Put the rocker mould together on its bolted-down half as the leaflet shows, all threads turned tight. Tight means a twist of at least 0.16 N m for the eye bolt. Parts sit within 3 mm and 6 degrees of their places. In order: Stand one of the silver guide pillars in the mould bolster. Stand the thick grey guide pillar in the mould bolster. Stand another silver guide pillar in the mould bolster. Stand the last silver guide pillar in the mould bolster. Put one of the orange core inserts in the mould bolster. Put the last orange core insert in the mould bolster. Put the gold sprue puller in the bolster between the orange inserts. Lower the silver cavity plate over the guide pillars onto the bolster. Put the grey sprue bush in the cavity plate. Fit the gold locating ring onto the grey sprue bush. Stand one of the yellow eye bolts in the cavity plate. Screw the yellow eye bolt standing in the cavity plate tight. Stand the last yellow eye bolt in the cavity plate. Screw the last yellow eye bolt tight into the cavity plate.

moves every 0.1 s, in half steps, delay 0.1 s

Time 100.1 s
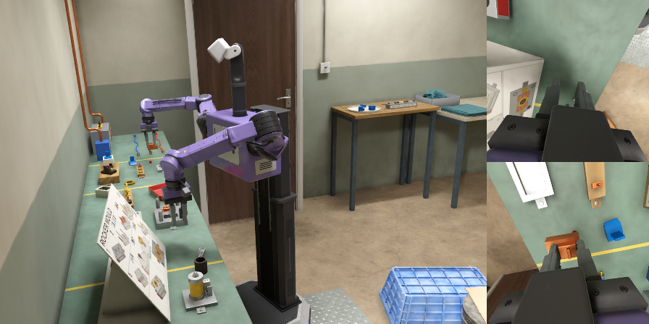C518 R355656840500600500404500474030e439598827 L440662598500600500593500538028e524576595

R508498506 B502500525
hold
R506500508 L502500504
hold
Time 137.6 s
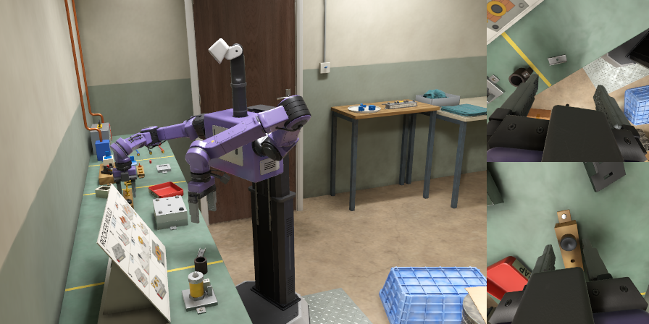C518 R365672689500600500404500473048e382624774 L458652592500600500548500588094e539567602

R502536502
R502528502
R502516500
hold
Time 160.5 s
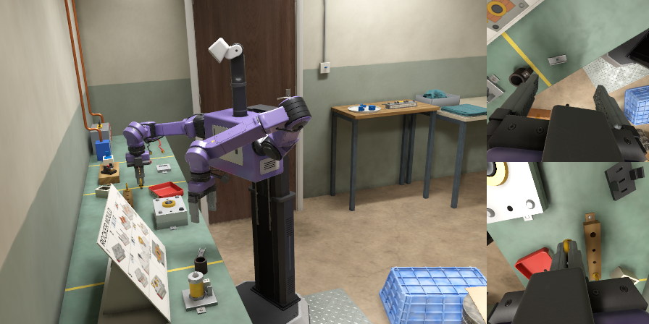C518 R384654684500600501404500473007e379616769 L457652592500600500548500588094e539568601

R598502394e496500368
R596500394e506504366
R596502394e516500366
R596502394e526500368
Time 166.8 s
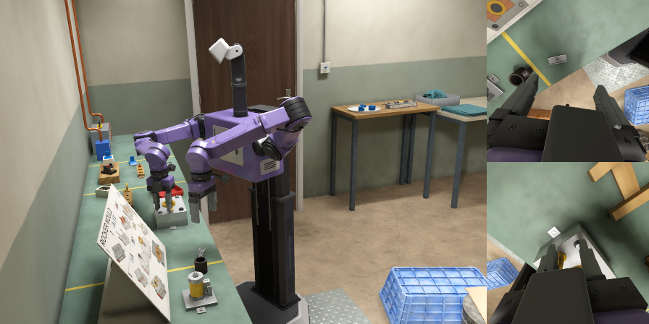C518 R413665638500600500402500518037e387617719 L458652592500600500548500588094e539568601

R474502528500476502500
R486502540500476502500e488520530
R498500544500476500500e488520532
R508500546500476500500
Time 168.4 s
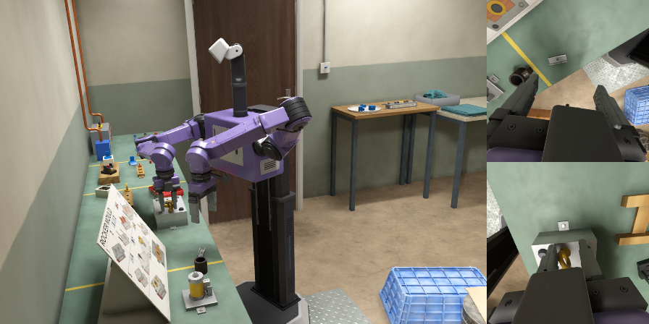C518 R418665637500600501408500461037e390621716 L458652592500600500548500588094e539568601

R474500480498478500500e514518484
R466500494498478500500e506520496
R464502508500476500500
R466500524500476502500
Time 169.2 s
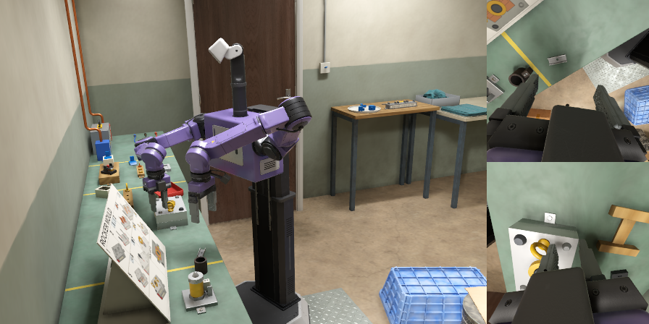C518 R409665640500600499421499439036e388624720 L458652592500600500548500588094e539568601

R518500530502476500500e498518512
R530502522502476500500
R536502514502476500500
R530500508
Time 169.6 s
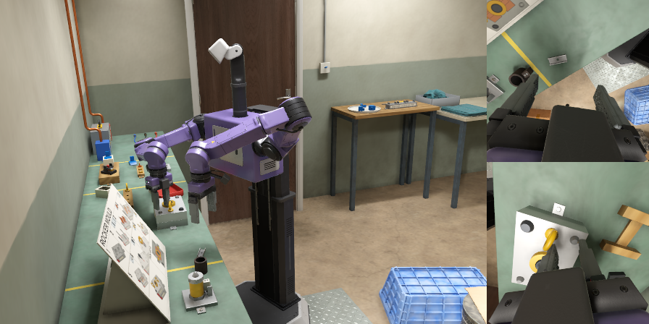C518 R412665644500600500431500428036e386626723 L458652592500600500548500588094e539568601

R520500504
hold
hold
hold
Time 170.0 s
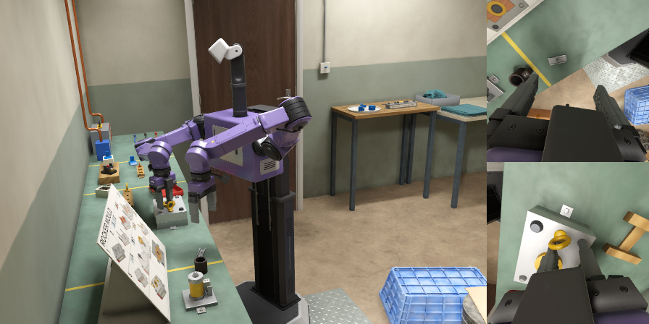C518 R414665645499600500434500425036e387626723 L457652592500600500548500588094e539568601

R520500492500492500500
R536500484500484500500
R546500472500478500500
R546500464500476500500e532516454
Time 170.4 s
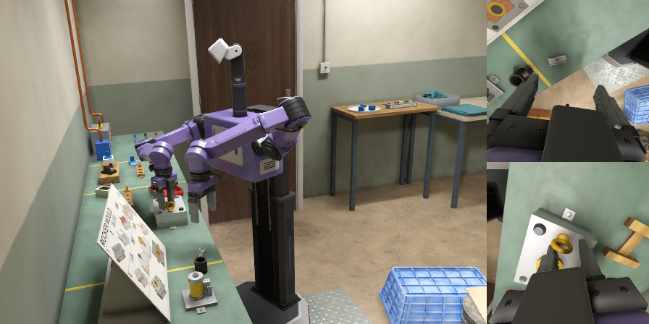C518 R418665643500600500439500420036e388626720 L457652593500600500548500588094e539568601

R534500460500476500500
R522502462498476500500
R504502466498476500500
R492500470498476500500
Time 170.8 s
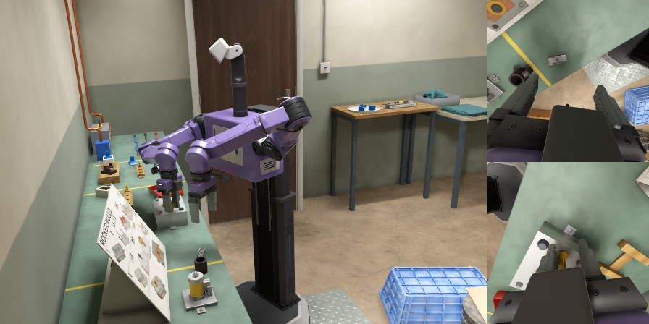C518 R422665636500600500451500413037e393627713 L458652592500600500548500588094e539568601

R478500476500478500500
R470500484500476500500
R462502498500476500500e504518502
R460502510498476500500
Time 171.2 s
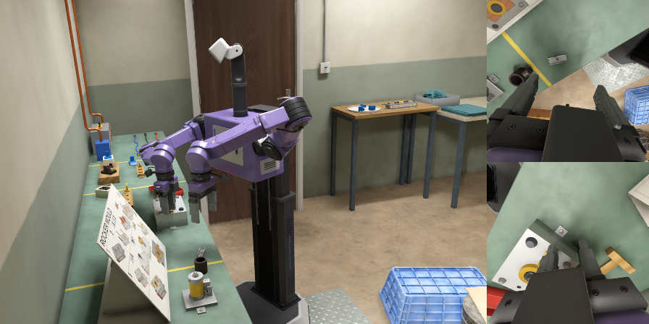C518 R419665633500600501462501407037e394628712 L458652592500600500548500588094e539568601

R460500522498476502500
R468500528500476500500
R482500532500476500500
R496500534500476500500
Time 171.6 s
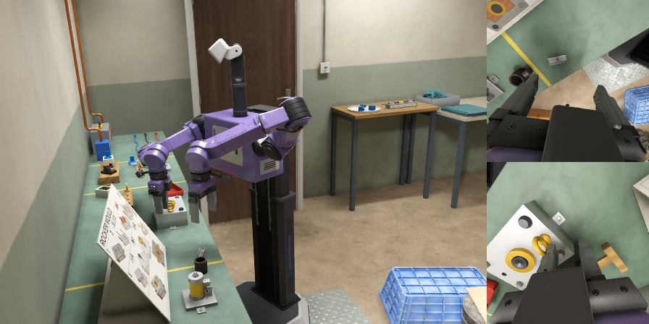C518 R412665636500600500477500403036e392630716 L458652592500600500548500588094e539568601

R512500534500476502500e496516516
R524500530500476502500
R540500520500476500500
R548502510500478500500
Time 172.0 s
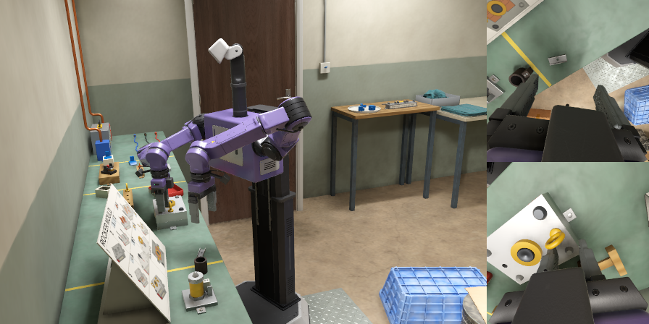C518 R414665641499600499491499400036e390632719 L457652592500600500548500588094e539568601

R542506512502484500500
R528510518
R514510516
hold
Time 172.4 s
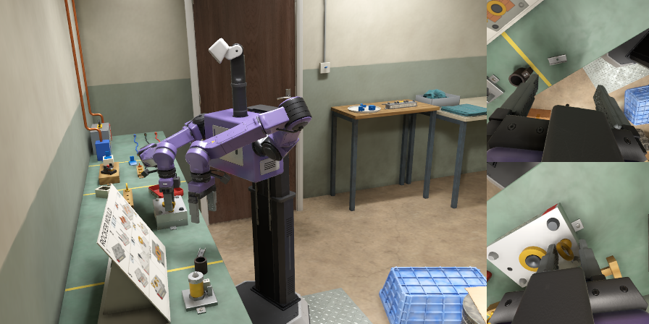C518 R420666643499600500498500400036e390632719 L458652592500600500548500588094e539568601

hold
R502500502500500500464
hold
hold
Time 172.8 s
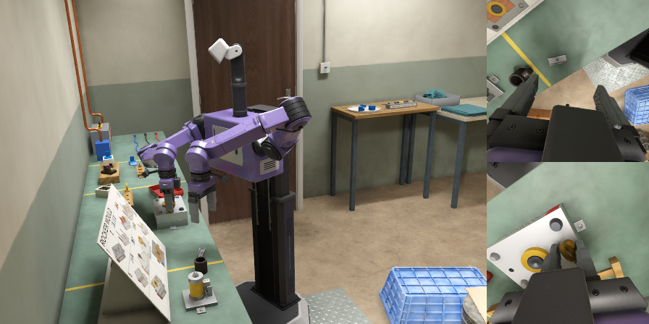C518 R419666643499600500498500400007e390632720 L458652592500600500548500588094e539568601

R502500502
R502500502500508500500
R502500502500546500500e500496498
R502500502500590500500
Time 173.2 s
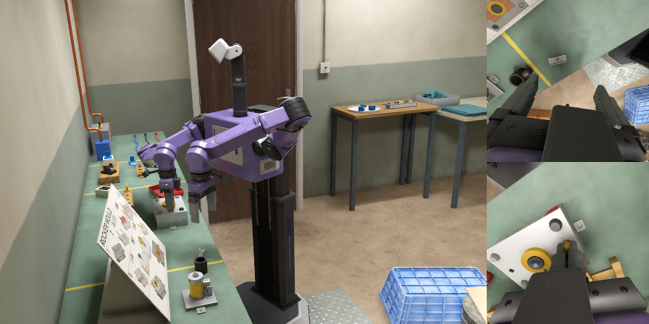C518 R419666643500600500491500400008e390632720 L458652592500600500548500588094e539568601

R502500502500624500500e490468500
R502500502500638500500e490462498
R502500502500642500500
R502500502500640500500e492462498
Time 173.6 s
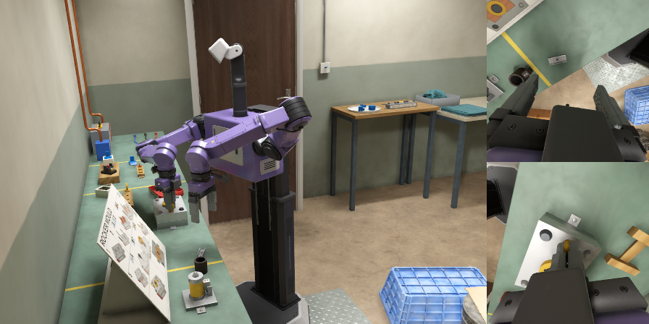C518 R419666644500600500426500433008e388625720 L458652592500600500548500588094e539568601

R502500500500620500500
R502500500500594500500
R502500500498558500500
hold
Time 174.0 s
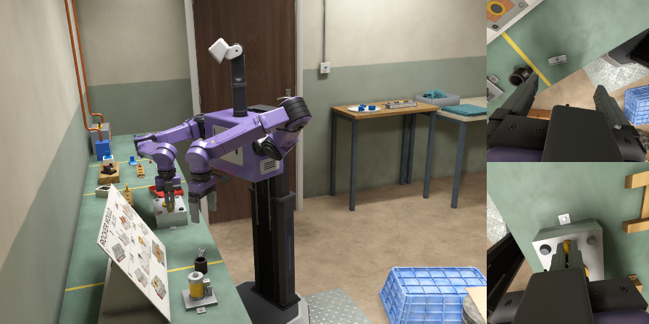C518 R419666643500600500401500483010e386619721 L458652592500600500548500588094e539568601

hold
R504500502500510500500
hold
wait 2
R504500502500506500516
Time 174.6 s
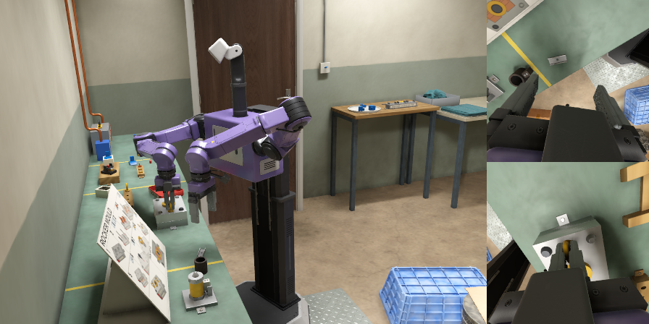C518 R419666643500600500401500487010e386619721 L457652592500600500548500588094e539568601

hold
R502500502
hold
R500492502e504506494
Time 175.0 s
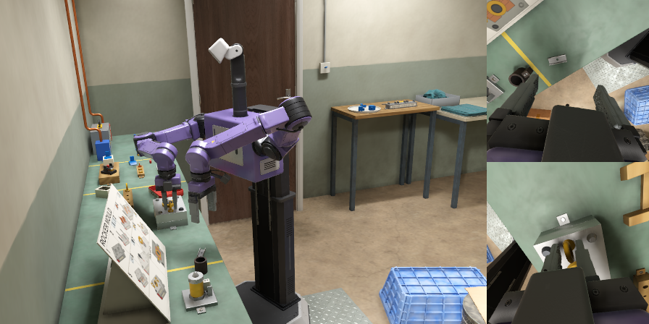C518 R420666644500600500401500489026e386619721 L458652592500600500548500588094e539568601

R502478502e504498492
R502458504e502482492
R498438508e498468498
R482434528e488464518
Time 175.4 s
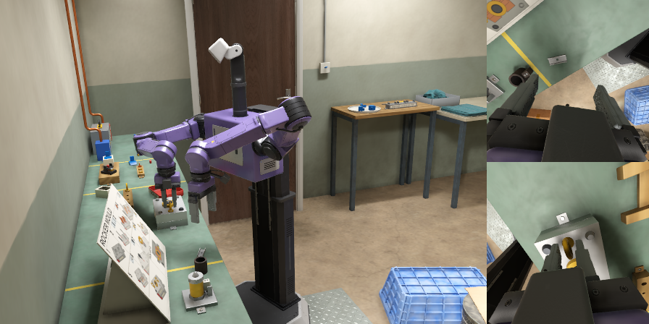C518 R419662644500600500401500489026e386616721 L458652592500600500548500588094e539568601

R458446558500496500500e474472554
R436464586500494500500e466488584
R422480604500494500500e466504604
R416490612500494500500e470514620
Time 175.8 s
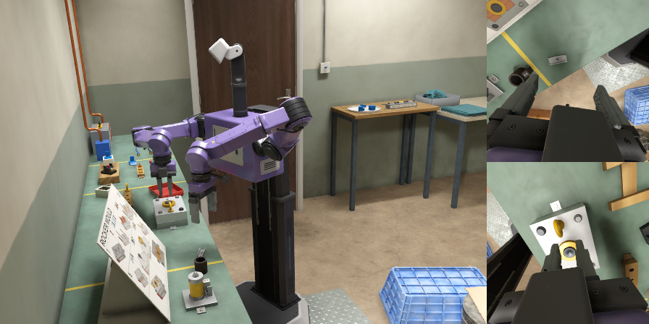C518 R414653651500600500401500488026e382612729 L458652592500600500548500588094e539568601

R414498616502492500500e480516620
R414502616502492500500e488514626
R414502616502492500500e498514624
R416504616502492500500e508516618
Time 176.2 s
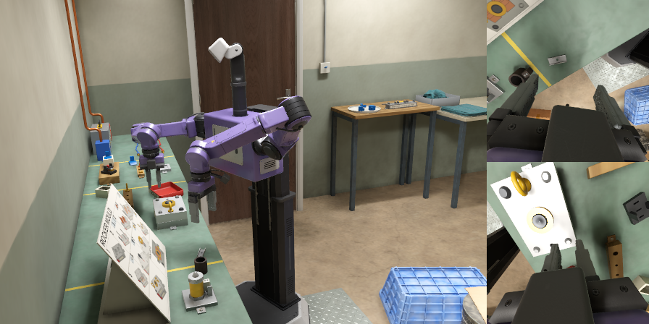C518 R397652672500600499401500483026e378614756 L458652592500600500548500588094e539568601

R414502616502492500500e516512614
R414502618502492502500e524506610
R412504618502494502500e528500602
R414502616502494502500e534500596
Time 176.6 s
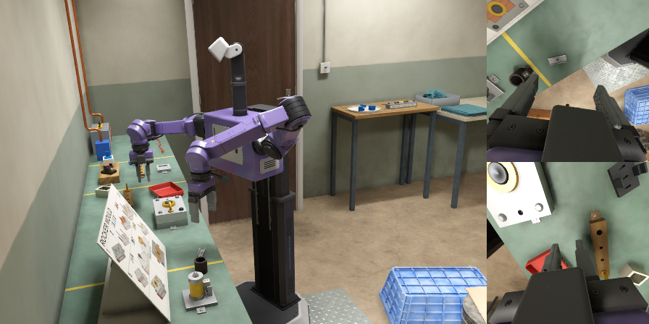C518 R382652691500600499402500479026e382614777 L458652592500600500548500588094e539567601

R414502616502492500500e536498584
R414504616502492500500
R414512616502492500500
R420526610500494500500
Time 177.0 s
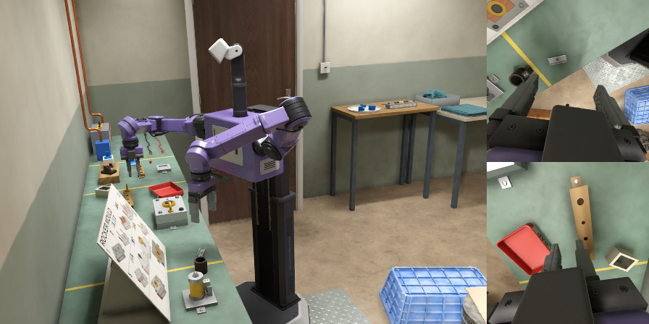C518 R369652707500600500403500475026e387613790 L458652592500600500548500588094e539568601

R428544598500494500500
R448556574500494502500
R470556544
R488542520
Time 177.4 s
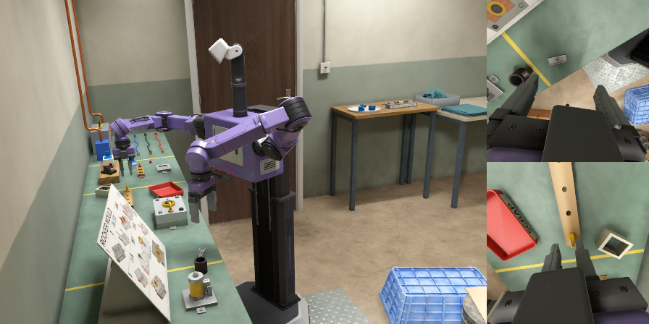C518 R356659725500600499404500471026e396611802 L458652593500600500548500588094e539568601

R498524506
hold
R504504500
hold
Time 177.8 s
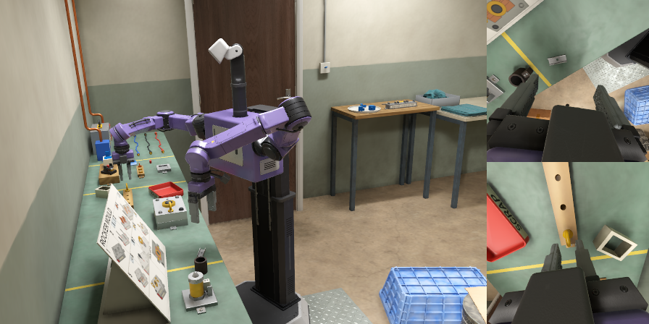C518 R355663726500600500404500471026e396611803 L458652592500600500548500588094e539568601

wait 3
R504500500
hold
R504500500
hold
hold
R502512500
R500524502500502500500
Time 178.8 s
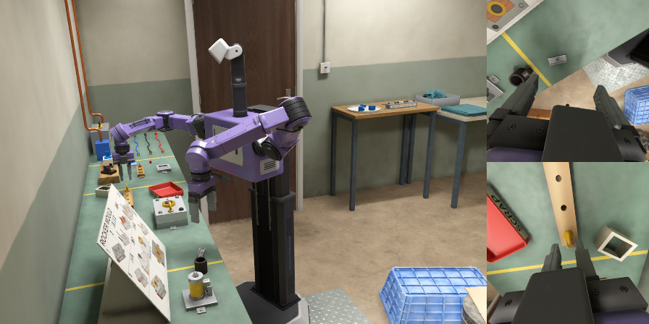C518 R355664726500600500404500471026e396611803 L458652592500600500548500588094e539568601

R500544502
R500556502502504500500
R502554502
R502540502500502500500
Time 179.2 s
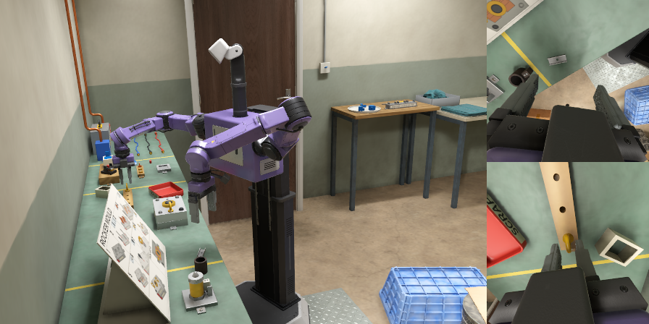C518 R355671726500600500404500472026e396612802 L458652592500600500548500588094e539568601

R504522502
hold
R504504502
R502502502500500500474
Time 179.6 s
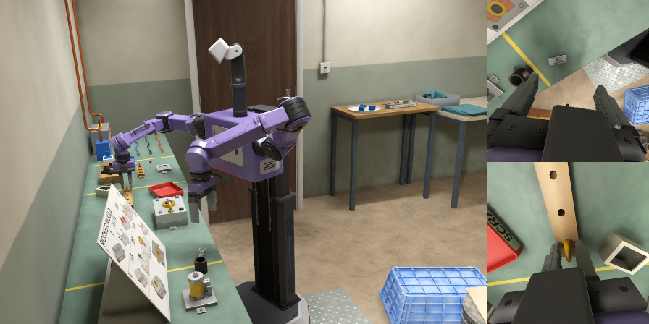C518 R355674726500600500404500473026e396613802 L458652592500600500548500588094e539568601

hold
hold
hold
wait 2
R502488500
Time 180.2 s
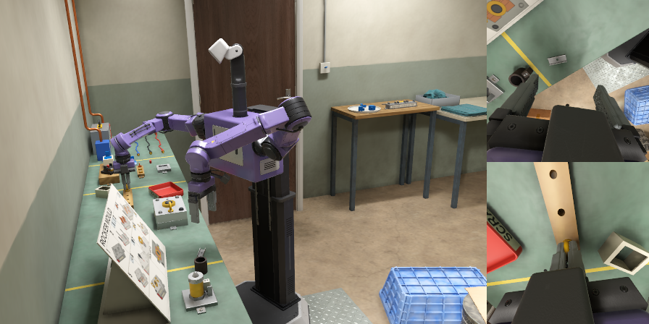C518 R355675726500600500404500473007e396613802 L458652592500600500548500588094e539568601

R504472500
R504452500
R506438498
R520426486
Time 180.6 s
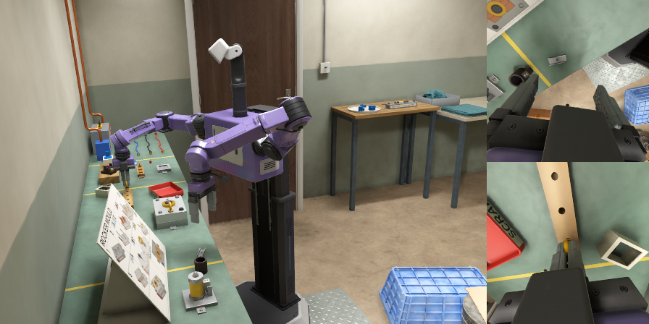C518 R355670726500600500404500473007e396612802 L457652592500600500548500588094e539568601

R538418468
R562428446e466510456
R582446428e458516442
R594468416e452520432
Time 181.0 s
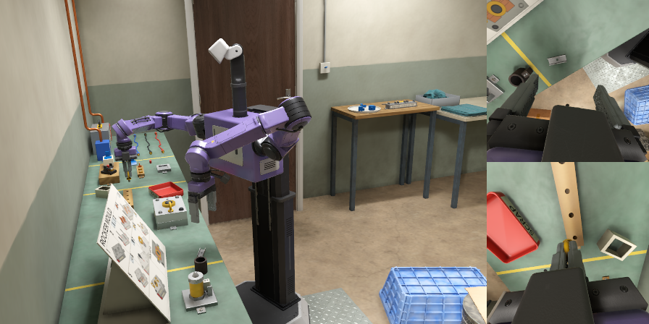C518 R361657720500600500404500473007e394611801 L458652593500600500548500588094e539568601

R600484412e450518424
R602494410e448518410
R604498410e450518402
R604500410e452518392
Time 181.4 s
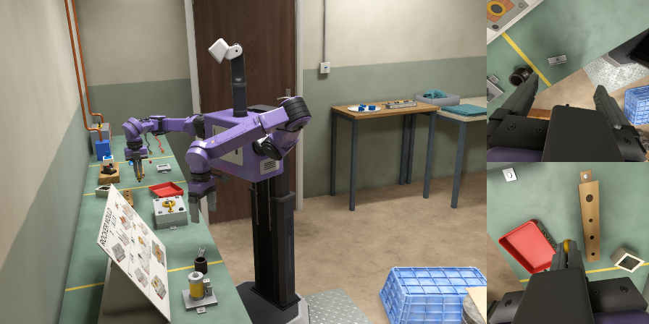C518 R379654703500600501404500473007e386614787 L458652592500600500548500588094e539568601

R604500410e456514386 Le478498496
R604502408e462510382
R604502410e470506376
R602506412e478504374
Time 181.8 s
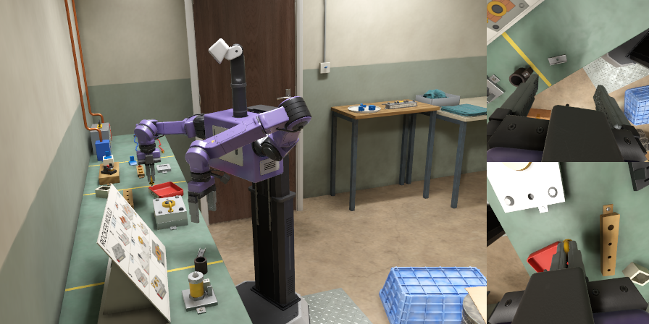C518 R396654688500600501404500472007e379615769 L457652592500600500548500588094e539568602

R594510418e488508378
R574522436
R550530458
R526536478
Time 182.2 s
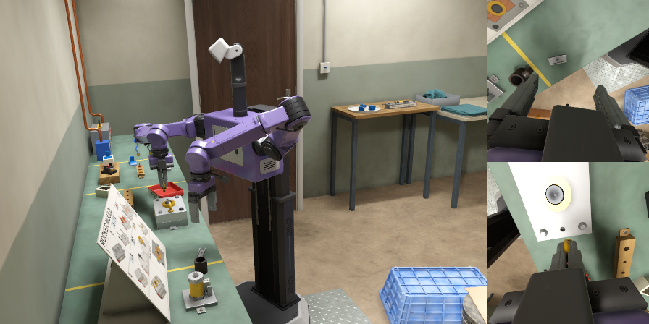C518 R410657676500600501404500472007e378616753 L458652592500600500548500588094e539567601

R510532492
R504522500
hold
hold
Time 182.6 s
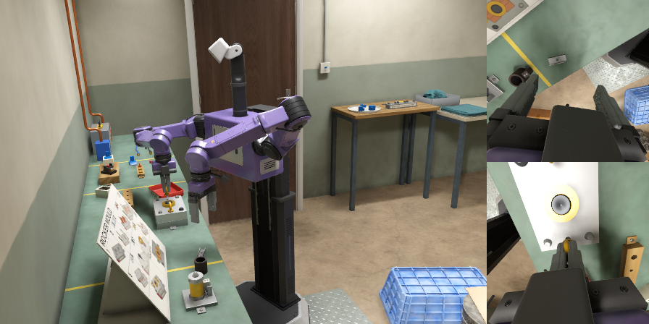C518 R411661675500600500404500473007e378619752 L457652592500600500548500588094e539567601

hold
hold
R502502502
R502504502
R502506502
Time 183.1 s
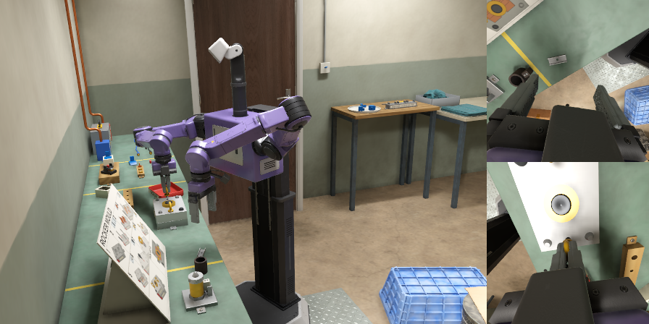C518 R411661675500600500404500473007e378619752 L458652592500600500548500588094e539567601

R502508500502500502500
R502510500
R502510500
R502510502
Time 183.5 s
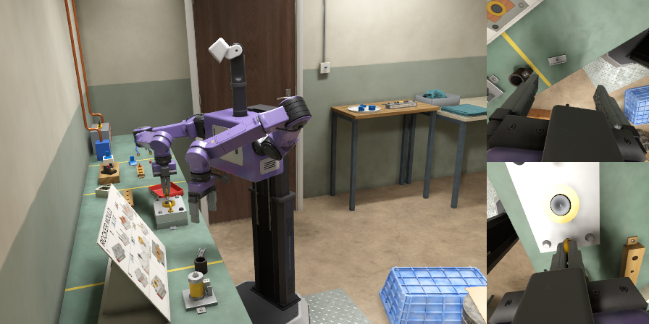C518 R411662675500600501404500473007e378619752 L458652592500600500548500588094e539567601

R504512502
R504512502
Re502518496
R502504500
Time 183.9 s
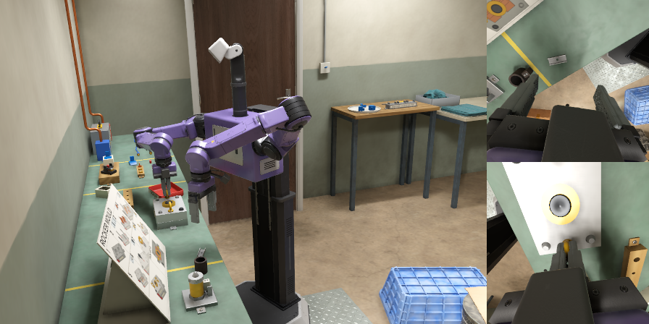C518 R411664675500600501404500473008e378620752 L458652592500600500548500588094e539567601

hold
hold
hold
R502504500500546500500
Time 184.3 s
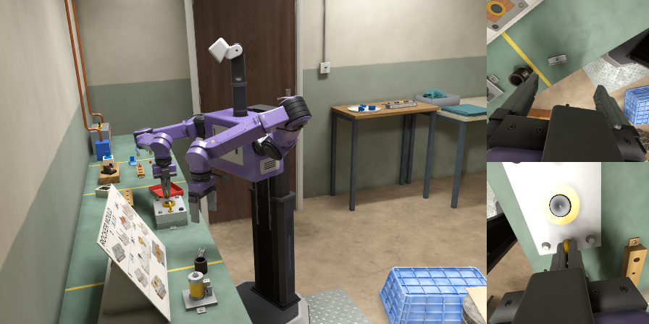C518 R411664675499600501404500473007e378621752 L458652592500600500548500588094e539567601

R502504500498594500500e498484498
R502504500498630500500
R502504500500640502500e496470498
R502504500500644502500
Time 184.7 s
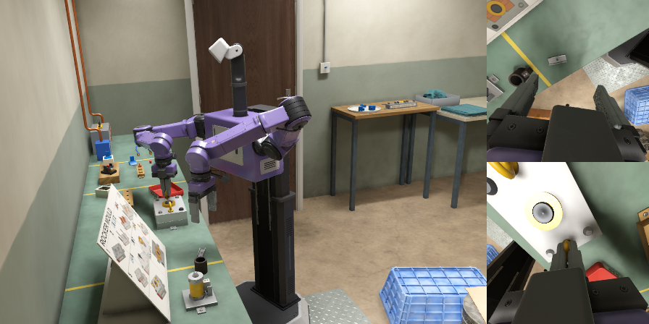C518 R411664675500600501405500532007e378616752 L458652592500600500548500588094e539567601

R502506500500638502529e498474496
R500506500500600502500
hold
R502500502
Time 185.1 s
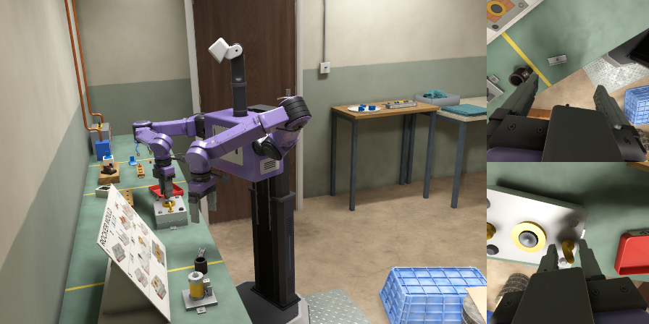C518 R410665675500600501442499582036e378612753 L458652592500600500548500588094e539567601

R500498502
R484500500498492500500
R466500496498484500500
R456502498500478500500
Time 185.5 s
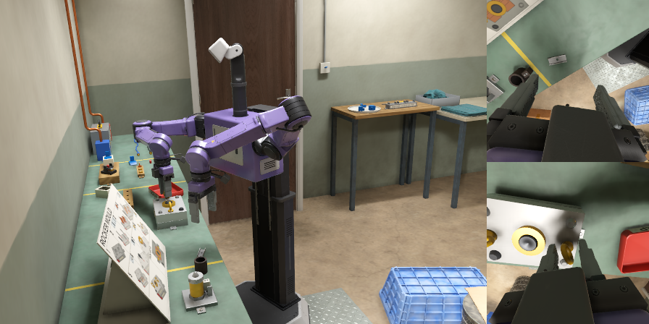C518 R408665675500600500441500581036e378612754 L458652592500600500548500588094e539567601

R456502502500476500500
R466500510500476500500
R474500520500476502500
R486500530500476502500
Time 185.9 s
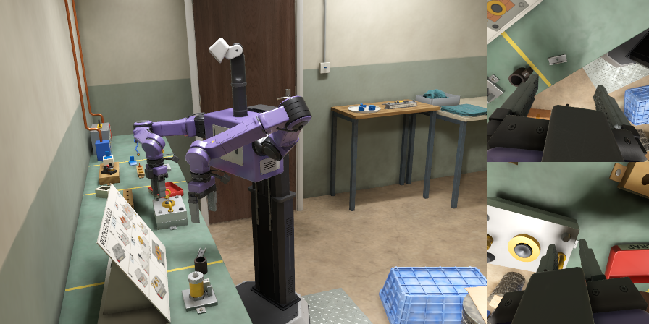C518 R402664676500600500430500572037e378613757 L458652592500600500548500588094e539567601

R496502538500476502500e502512528
R512502540500476500500e504514522
R524502540500476500500e504516520
R534500532502476500500
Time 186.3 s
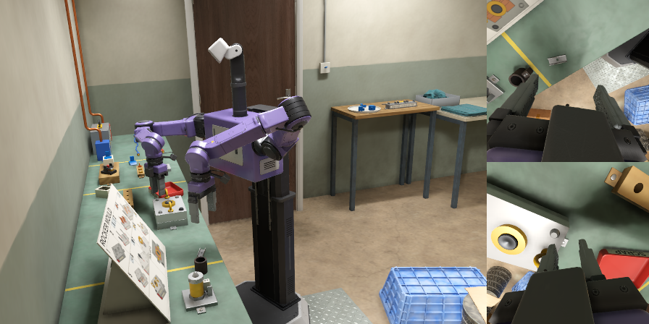C518 R402665682500600500421500561036e378614763 L457652592500600500548500588094e539567601

R536500524502476500500
R536500510500476500500
R536502496500476500500
R532502482500476500500
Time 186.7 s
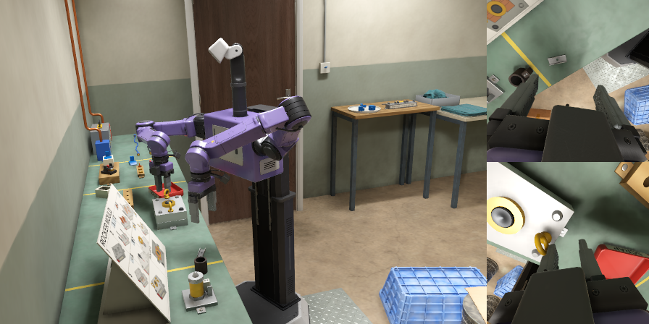C518 R407665684499600500413499550036e378615764 L457652592500600500548500588094e539567601

R526500470500476500500
R514500458500476500500
R504500450500476500500e500518440
R490502448500476500500
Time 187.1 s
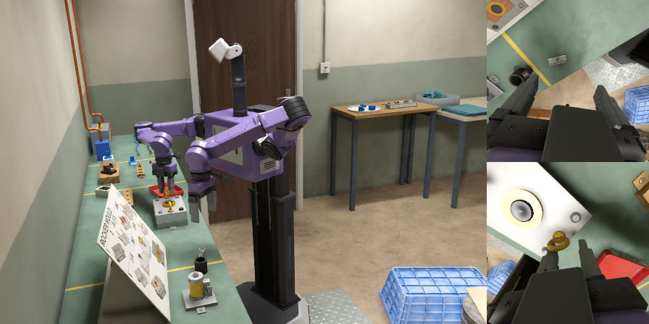C518 R410665679499600501407499537036e378615756 L458652593500600500548500588094e539567601

R480502450500476500500
R472502460500476500500
R470500472500476500500
R468500486500476500500
